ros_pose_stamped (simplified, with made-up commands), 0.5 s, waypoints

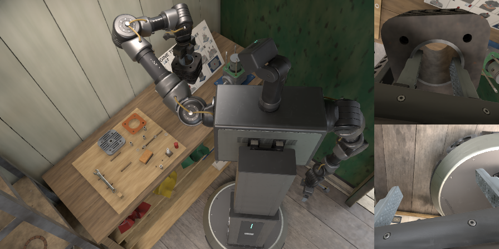R 107 -322 537, 0 0 -100, -97 26 0, 110. L 459 342 1214, 0 0 -100, 86 -51 1, 41. Base. Camera -556 127 2332, 51 13 -85, 11 -99 -9
right_pose: {position: {x: 0.1067, y: -0.3218, z: 0.5374}, orientation: {x: 0.609, y: -0.793, z: 0.000, w: 0.002}}
right_gripper: {position: 0.1100}
left_pose: {position: {x: 0.4585, y: 0.3423, z: 1.2144}, orientation: {x: 0.870, y: 0.493, z: 0.000, w: 0.003}}
left_gripper: {position: 0.0410}
base: {forward: 0.0000, left: 0.0000, turn_left: 0.000}

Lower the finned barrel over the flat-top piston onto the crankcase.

right_pose: {position: {x: 0.1061, y: -0.3223, z: 0.5372}, orientation: {x: 0.609, y: -0.793, z: 0.000, w: 0.001}}
left_pose: {position: {x: 0.4935, y: 0.2940, z: 1.2519}, orientation: {x: 0.800, y: 0.601, z: 0.001, w: 0.004}}
left_gripper: {position: 0.0700}
